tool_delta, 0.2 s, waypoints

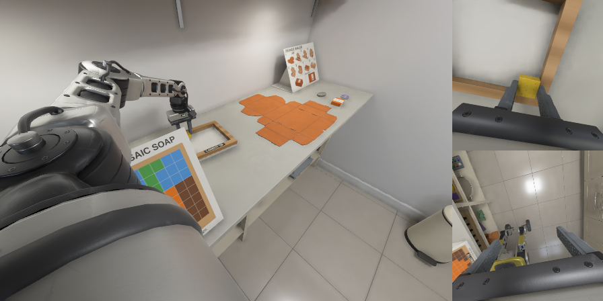R 413 103 -59, 0 100 0, 66 0 -75, 110. L -190 449 618, 0 100 0, -84 1 -54, 38. Base. Head 49 42. Camera 496, 0 67 74, 100 0 0

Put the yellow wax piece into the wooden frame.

R500500500 L500500500500500500515 B500500500 E500500
